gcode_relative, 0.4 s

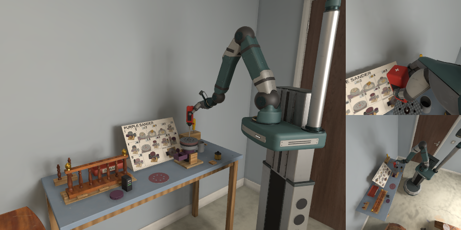R 330 -414 352, 73 -20 -66, -29 -96 -2, 36, tips 15 21 124, 20 72 125, 4 71 125. Base. Camera 707 974 684, -18 -96 -23, -98 18 0

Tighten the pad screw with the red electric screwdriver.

G91 G1 X0.0 Y0.6 Z0.0 A-0.1 B0.1 C0.2 S21.0
